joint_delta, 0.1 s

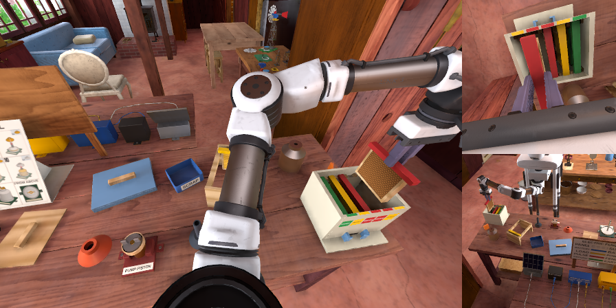R joints 15 112 81 88 -112 -99 -105, 486 -465 273, 0 0 -100, 2 100 0, 18. Torso joints 665. Base. Camera 250 -14 600, 70 -12 -70, -17 -99 0

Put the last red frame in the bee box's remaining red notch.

R491477534535520543491494 B500500500
